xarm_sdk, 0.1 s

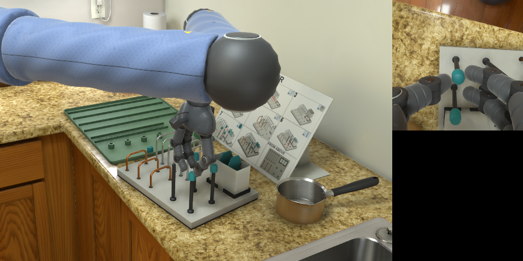R 504 -489 168, 1 5 -100, 23 97 5, 15, tips 0 -19 177, 15 18 178, -15 18 178. Base. Camera -488 -1189 839, 74 52 -43, 59 -81 4
arm.set_servo_cartesian([503.6, -489.1, 167.7, 177.2, -0.2, 166.7])
arm.set_gripper_position(83)
arm.move_thumb(0.0, -19.2, 176.6)
arm.move_index(15.2, 18.1, 177.7)
arm.move_middle(-15.2, 18.0, 177.7)
base.move(0.0, 0.0, 0.0)

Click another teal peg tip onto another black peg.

arm.set_servo_cartesian([506.6, -479.8, 171.4, 179.7, -0.1, 166.8])
arm.set_gripper_position(39)
arm.move_thumb(0.0, -14.3, 176.6)
arm.move_index(15.2, 14.1, 177.7)
arm.move_middle(-15.2, 14.1, 177.8)
